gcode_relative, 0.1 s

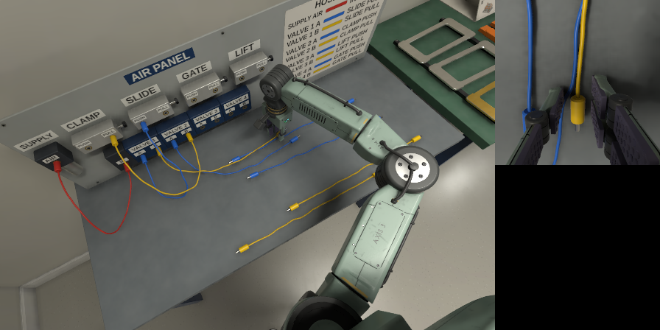R 738 -230 22, 1 -4 -100, 98 19 0, 28. Base. Camera 338 38 753, 42 -15 -89, -48 -88 -8

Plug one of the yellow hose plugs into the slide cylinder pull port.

G91 G1 X0.0 Y0.0 Z0.0 A0.0 B0.0 C0.0 S0.0
